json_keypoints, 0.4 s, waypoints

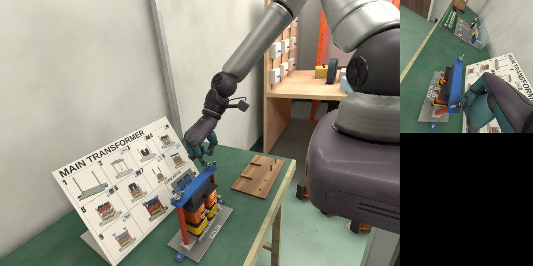R 437 28 194, 0 0 -100, 34 94 0, 0, tips 21 44 80, 17 50 125, 6 44 75, -10 40 66, -22 38 60. Base. Camera 112 461 539, 55 -73 -42, -82 -55 -12
{"arm": {"points": [437.7, 27.9, 314.2, 434.0, 19.1, 194.1, 440.8, 37.9, 194.2], "thumb": [21.2, 43.7, 80.5], "index": [16.8, 50.0, 125.1], "middle": [5.9, 43.8, 74.5], "ring": [-9.9, 40.4, 66.5], "little": [-22.3, 38.4, 59.6]}, "base": [0.0, 0.0, 0.000]}

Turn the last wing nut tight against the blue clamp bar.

{"arm": {"points": [429.0, -1.9, 313.8, 425.5, -10.7, 193.8, 432.4, 8.1, 193.9], "thumb": [21.2, 43.8, 80.5], "index": [16.3, 50.9, 125.1], "middle": [6.6, 43.9, 74.3], "ring": [-9.9, 40.4, 66.4], "little": [-22.3, 38.4, 59.5]}}
